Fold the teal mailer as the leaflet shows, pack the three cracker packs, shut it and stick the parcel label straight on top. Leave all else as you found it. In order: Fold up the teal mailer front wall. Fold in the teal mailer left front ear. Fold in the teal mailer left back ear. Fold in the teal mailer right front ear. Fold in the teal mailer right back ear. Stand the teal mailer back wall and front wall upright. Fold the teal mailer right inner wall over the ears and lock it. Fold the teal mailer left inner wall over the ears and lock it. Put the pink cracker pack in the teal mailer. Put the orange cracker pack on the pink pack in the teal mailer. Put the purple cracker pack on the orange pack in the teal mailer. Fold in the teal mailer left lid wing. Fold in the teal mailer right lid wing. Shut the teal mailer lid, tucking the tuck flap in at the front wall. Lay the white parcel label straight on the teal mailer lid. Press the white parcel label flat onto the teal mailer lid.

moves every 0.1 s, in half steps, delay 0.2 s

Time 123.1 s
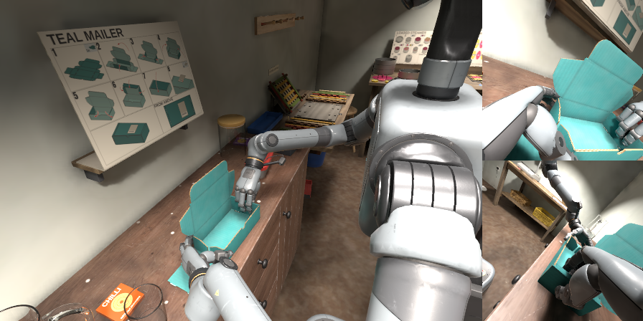C529 R501646428492598484458483411004t516537622i524557624m506557623r487541563e599600475 L474644388539540583590504456096t515514621i530387619m506388622r482390619e530602268

Rr500500497
R501502498
R501504498i499485494r500501497 Lt498476504i499516505m501508501r501500500
R501506498
R501510498
R501512498
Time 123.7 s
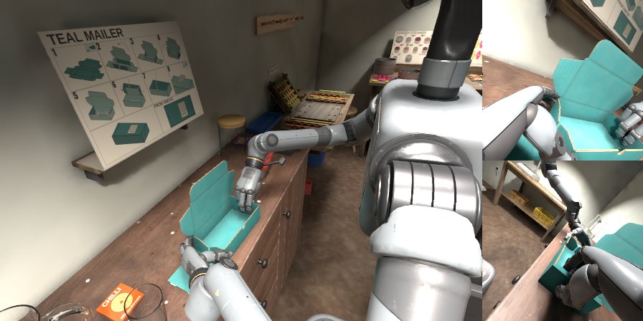C529 R501646428492598484457482411003t516538622i524558624m506557623r487542558e599600475 L474644388538540583590504457096t515514620i530387619m506388622r482390619e530602268

R501514498
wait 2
R501518498t504522491i499487495m500491496r500501499 Lt499475503i499517505m501508501r501501500
R501520498t503515494i499491497m500494498
R501524498t502512496i499493498m500495498
R501526498t502509497i500494498m500496499 Lt498474504i499519506m501510502r501501500
R500528500t502507498i500496498m500497499
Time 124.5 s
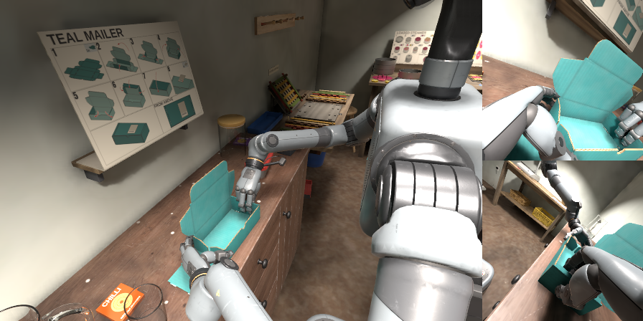C529 R501647428491598484457482411003t516537622i524558624m506557623r486543556e599601475 L474644388538540583590504457096t515513621i530387619m506387622r482389619e530602269

R500530500t501506499i500496499m500498500
R502532501t501505499i500497500m500499500
R502534501t501505499i500498500r500500501
Rt501505499 Lt498476504i499519506m501509502r501500500
hold
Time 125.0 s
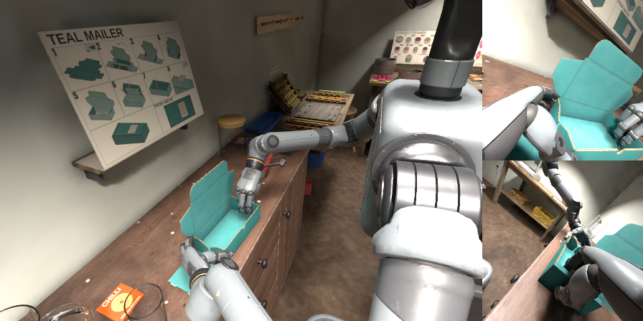C529 R500647427490598485458482411005t517535623i524557624m506557623r486543555e599601475 L474644387538540583590504457096t515514621i530387619m506388622r482389618e530602269

Rt500505499m500500499r500500502
Rt500505499 Li499517506m501508501r501500500
Rm500501500
Rt500504499
hold
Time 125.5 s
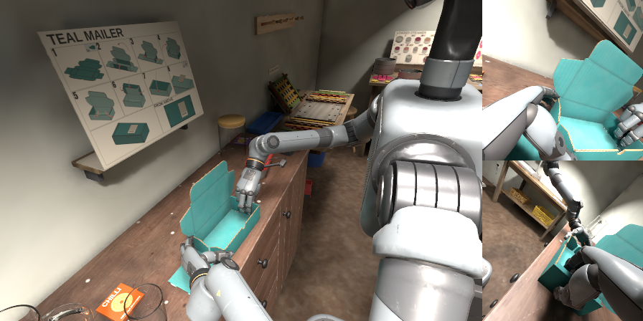C529 R500647427489598485458482411006t517534623i524557624m506557623r486543555e599601475 L474644387538540583590504457096t514514620i530387619m506388622r482389618e530602269

Ri500499500r500499503 Lt499477504i499517505m501508501r501500500
hold
hold
Lt499476504i499517505m501508501r501500500
Rt500505499i500498499m500499500
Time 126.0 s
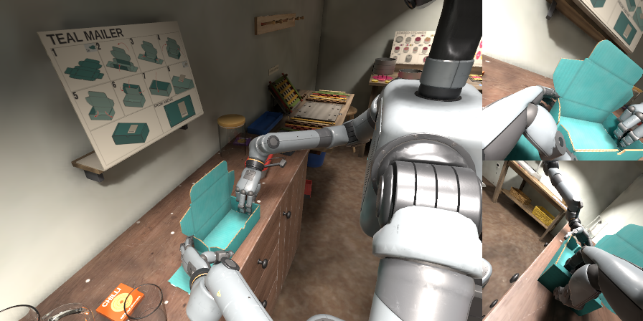C529 R500647427489598485458482411007t517534623i524558624m506558623r486543555e599601475 L474644387538540584590504457096t515514620i530387619m506388622r482389618e530602269

R504526501t501507498i500497499 Lt498482504i499513505m501506501r501500500
R504516501m500498500r500500502 Lt498486503i499511504m501505501r501499500
R502508501t501507498 Lt498488503i499510504m501504501r501499500
R502502501i500496499m500497499 Lt498490502i499509503m501503500r501499500
R502500501t501507498 Lt498490502i500508503m501502500r501500500
Lt498491502m501502500r500501500
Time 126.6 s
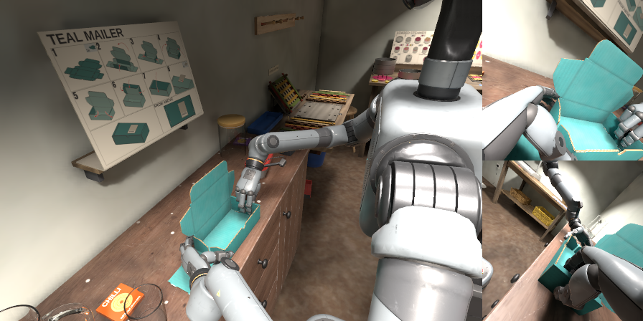C529 R500647428490598485458482411006t517535623i524558624m506557624r486543555e599601475 L474644387538540584590504457096t515515620i530387619m506388622r482389618e530602268

Ri500495498 Lt498492502i500507503m501502500
Lm501502500
Lt498493502m501502500r500499500
Li500507503m501502501
Rt501508498m500496498 Lm501502501
Rt502514496i499492497m500494497 Li500506502m501501500r500501500
Rt502515495i499491497m500493497
Rt502515495i499490497
Rt502515495m500492497 Li500505502m501501500
Li500505502m501502500r500499500
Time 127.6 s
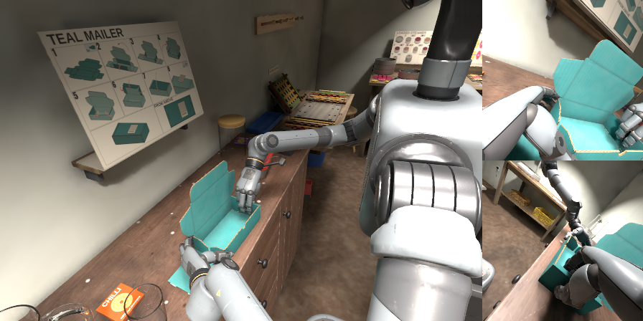C529 R501647428492598485458483411004t517536623i524558625m506557624r486543556e599601475 L474644388538540584590504457096t515516619i530387619m506388621r482389618e530602268

R500502500i499490496 Li500505502m501502500
Li500505502m501501500
Li500505502m501501501r500501500
Li500505502m501501501
Li500505502m501502501
Lt497492502i500505502m501502500
R500506500 Li500505502m501502500r500499500
R500510500 Li500505502m501501500
R500514500 Li500505502m501501500
R500518500 Li500505502m501502500r500501500
R500520500 Li500505502m501502501
R500524500 Lm501502501
R501528503 Lm501502501r500499500
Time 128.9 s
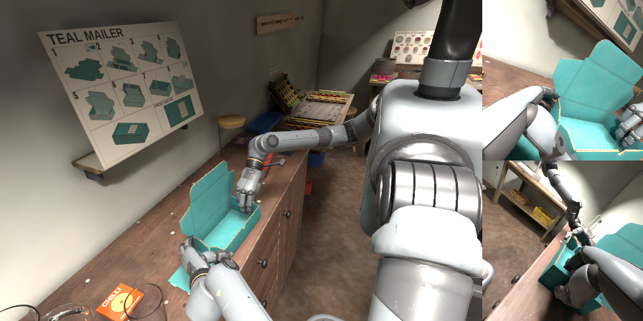C529 R501647428491598485458482411004t517536623i524557624m506556624r486543556e599601475 L474644388538540583590504457096t515516620i530386619m506387621r481388618e530602268

R501532503 Lm501503501
R501536503 Lt498493502m501503501
R501538503 Li500506503m501503501r500501500
R501540503 Lm501503501
Lm501503501
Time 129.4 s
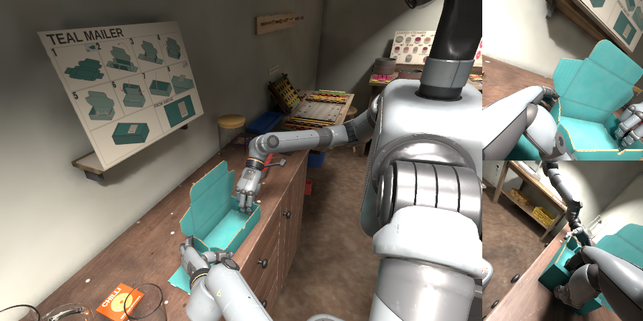C529 R501647427490598485458482411004t517536623i524557624m506556624r486543555e599601475 L474644387538540583590504457096t514515620i530386619m506387621r481387618e530602269

Lm501503501
Li500508503m501503500r500499500
Lm501503500
Li500507503m501503501
Rt501515495i499492497m500494497 Lm501503501r500501500
Rt501513496i499493498m500495498 Lm501503501
Rt501512496i500494498m500496498 Lm501503501
Rt500511496 Lm501503501
Rt500510497i500495498m500497498 Lm501503501
Lt499493502m501503500r500499500
R503540503m500497499 Lm501503500
Rt500510497 Lm501503500
Lm501503501r500501500
Lm501503501
Lm501503501
Rt500509498 Lm501503501
Lm501503501r500499500
Lm502503501
Lm502503501
Lm502503500r500501500
R503534503t500509498i500496499m500498499 Lm502503500
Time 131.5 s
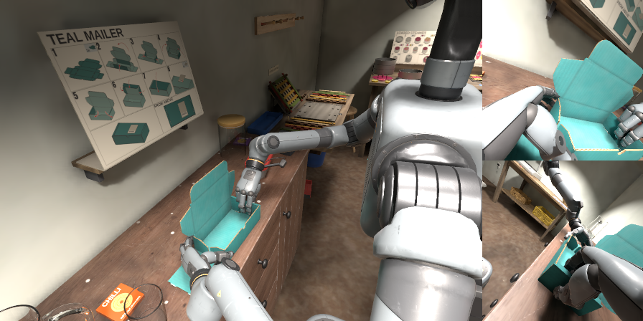C529 R500648427489598486458482411005t518535623i524556624m506556623r486543555e599601475 L474644387538540584590504457096t515515620i530385619m506387622r481387617e530602268

R503528503t500508498 Lm502503500
R503522503 Lm502502501
R503516503i500496499 Lm502502501r500499500
R501510503t500507498m500498499 Lm502502501
R501506503 Lm502502500
R501504503 Lm502502500r500501500
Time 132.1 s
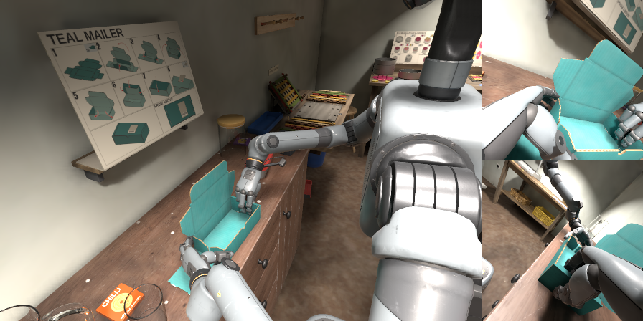C529 R501647428491598485458483411005t517535623i524557625m506557624r486543556e599601475 L474644387538540584590504457096t515516620i530386619m506387622r481387617e530602268

Lm502502500
Lm502502500
Lm502502500r500499500
Lm502502500
Lm502502501
Li500505502m502502501r500501500
Lm502502501
Lt498493502m502502500
Lt499494501m502501500r500499500
Lt499495501i500504501m502501500
R500506500 Lm502501500
Lt499496501i500503501m502501500
Lm502501500
Lm502501500
Lt500497501m502501500
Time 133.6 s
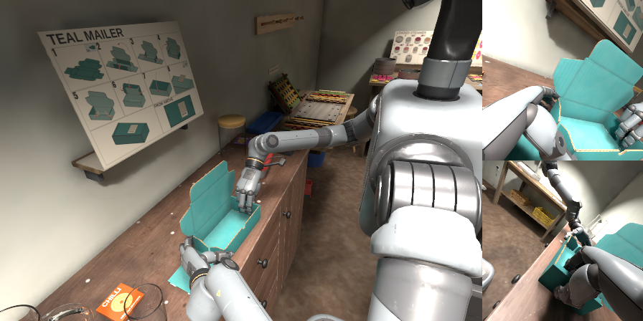C529 R501647428491598485458482411006t517535623i524558625m506557624r486543556e599601475 L474644388538540583590504457096t515516619i530386619m506387621r481387617e530602268

R500508500 Lm502501500
R501512503t502506498 Lm502501501
R501516503 Lm502501501
R501520503 Lm502501501
R501524503 Lm502501500
R501528503 Lt499497501m502501500
R501532503 Lm502501500
R503534503 Lm502502500
